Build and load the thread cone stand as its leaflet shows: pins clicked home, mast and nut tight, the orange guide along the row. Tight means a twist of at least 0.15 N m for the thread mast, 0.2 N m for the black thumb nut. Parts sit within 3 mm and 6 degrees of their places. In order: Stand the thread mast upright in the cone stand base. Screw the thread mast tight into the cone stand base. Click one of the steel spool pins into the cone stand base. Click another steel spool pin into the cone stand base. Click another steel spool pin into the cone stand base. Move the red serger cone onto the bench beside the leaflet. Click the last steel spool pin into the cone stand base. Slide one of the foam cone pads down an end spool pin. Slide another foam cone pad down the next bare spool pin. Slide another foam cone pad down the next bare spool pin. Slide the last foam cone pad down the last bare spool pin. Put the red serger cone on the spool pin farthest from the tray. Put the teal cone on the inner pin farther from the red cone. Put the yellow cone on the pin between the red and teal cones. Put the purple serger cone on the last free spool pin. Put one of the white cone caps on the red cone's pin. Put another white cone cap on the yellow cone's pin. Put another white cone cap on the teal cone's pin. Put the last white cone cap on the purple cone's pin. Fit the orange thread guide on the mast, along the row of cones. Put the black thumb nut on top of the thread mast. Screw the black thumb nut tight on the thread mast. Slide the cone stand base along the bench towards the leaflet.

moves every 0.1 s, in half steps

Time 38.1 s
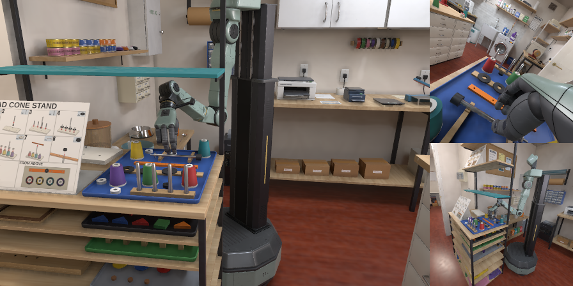C518 R456603556510598485486486402022t519536649i530577650m508577650r487548580e499591652

R498534500
R500526500
R500514502
hold
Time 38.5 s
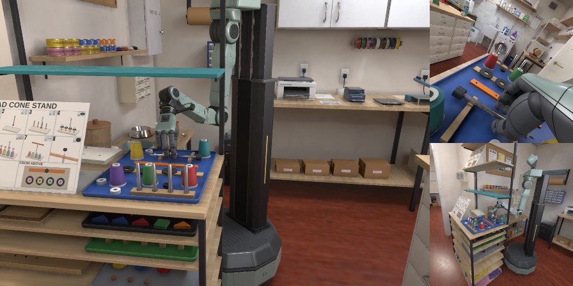C518 R455608556510598485486486402022t519536649i530577650m508577650r487548580e501591654

R500500500
Rt500504500i500498500m500499500
Rt500507500i500494500m500495500
Rt500507500
Rt500506500i500494500m500495500
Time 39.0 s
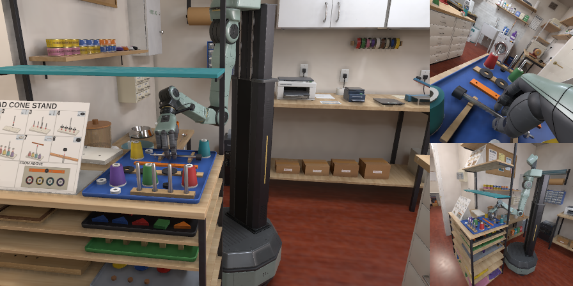C518 R455608556510598485486486402013t519541649i531572650m508573650r487548580e501591654

Rt500501499i500494500m500495500
Ri500494500m500495500
Rt500503499i500498499m500500499
Rt501513497i499496498m500498498r500500499
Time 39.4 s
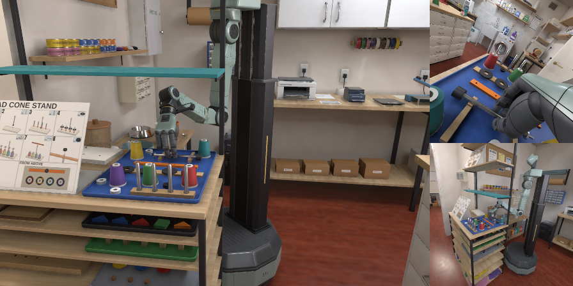C518 R455608556510598485486486402009t519540649i531568651m508569650r487548580e501591654

Rt502522494i498493497m500495497r500500496
Rt503527491i498488496m499490496
Rt503525491i498488495r500500496
Ri498487495r500500497
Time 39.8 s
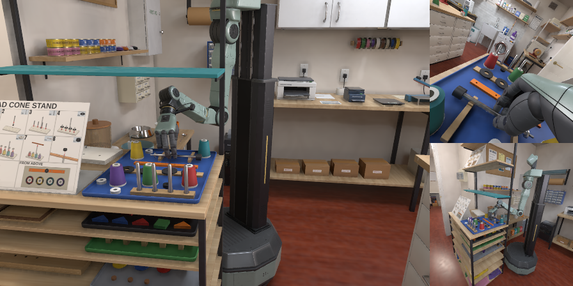C518 R456608556510598485486486402006t519544649i531569650m508569649r487548575e501591654

Rr500500497
Rr500501497
hold
R500498498r500501497
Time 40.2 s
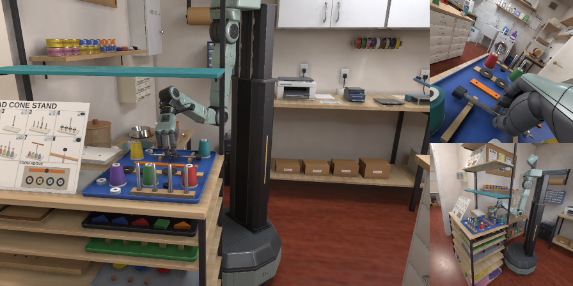C518 R456608556510598485486486402006t519544649i531568650m508569649r487549572e501591654

R500486498
R500474500r500501497
R500464500
R500456500
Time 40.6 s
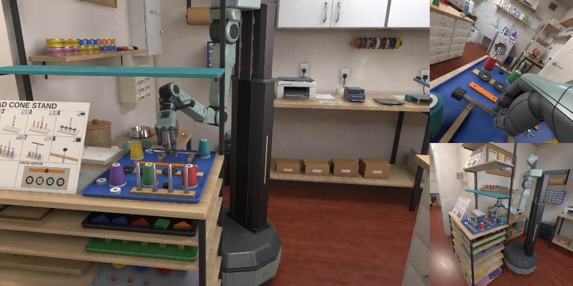C518 R456603556510598485486486402006t519544649i531568650m508569649r487550568e500591653

R500460500r500502499
R500474500
R500486500
hold
